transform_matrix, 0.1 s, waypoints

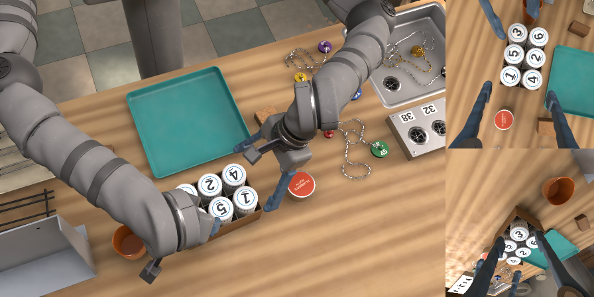R 622 -38 149, -24 18 -95, -58 -81 -1, 70. L 565 108 132, 5 -31 -95, -99 -16 0, 124. Camera 844 -71 979, -38 14 -91, 27 96 3
right matrix: 0.774 -0.584 -0.242 0.622 -0.555 -0.811 0.184 -0.038 -0.304 -0.008 -0.953 0.149; gripper: 0.070
left matrix: 0.151 -0.987 0.046 0.565 -0.937 -0.158 -0.312 0.108 0.316 0.004 -0.949 0.132; gripper: 0.124

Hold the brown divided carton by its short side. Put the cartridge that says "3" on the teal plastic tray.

right matrix: 0.774 -0.586 -0.241 0.622 -0.555 -0.811 0.187 -0.038 -0.305 -0.012 -0.952 0.138
left matrix: 0.152 -0.987 0.047 0.566 -0.937 -0.159 -0.313 0.104 0.316 0.003 -0.949 0.111
